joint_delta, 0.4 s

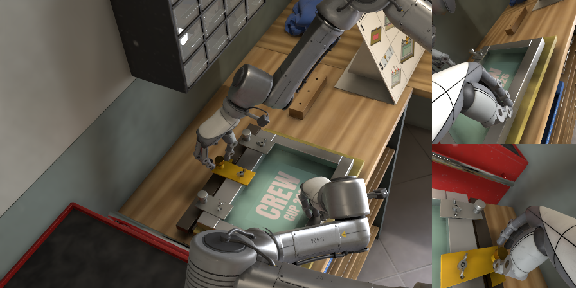R joints 110 43 -142 94 50 4 72, 727 -128 899, 0 -1 -100, 70 71 0, 27, tips 15 29 134, 25 72 135, 7 72 135, -11 43 71. L joints 92 32 -108 135 27 -64 102, 435 -84 878, 1 0 -100, -74 67 -1, 0, tips 18 -44 133, 24 -57 134, 6 -59 134, -11 -61 131. Torso joints 672. Base. Camera 222 631 1926, 38 -57 -73, -89 -45 -11

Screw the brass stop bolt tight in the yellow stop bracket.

R479472452365305743542499t500500500i500500500m500500500 L488496493493490501501502t499502501i501498501m500499501r500499500 B500500500
